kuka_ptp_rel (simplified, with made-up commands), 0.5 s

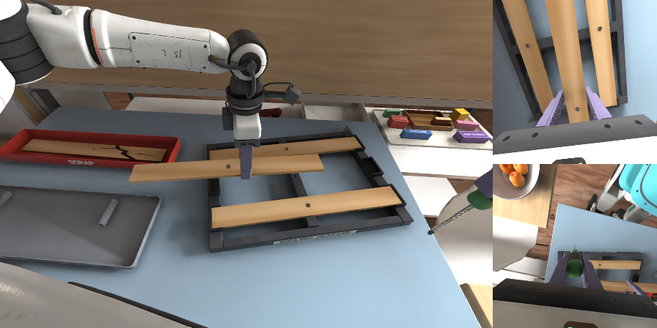R joints 116 54 -85 110 115 -109 -135, 380 -240 288, 0 0 -100, -28 96 0, 29. L joints 103 28 -107 93 -79 80 -8, 481 121 100, -1 0 -100, -94 -35 1, 52. Torso joints 311. Base. Head 16 48. Camera 146 22 497, 64 18 -75, 27 -96 0

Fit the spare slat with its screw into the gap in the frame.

R: PTP_REL {A1 -0.02, A2 0.03, A3 -0.01, A4 0.05, A5 -0.02, A6 0.03, A7 0.01}
R: GRIP(0.1)
L: PTP_REL {A1 -4.78, A2 -25.59, A3 2.94, A4 -32.25, A5 2.23, A6 3.56, A7 -3.54}
L: GRIP(42.4)
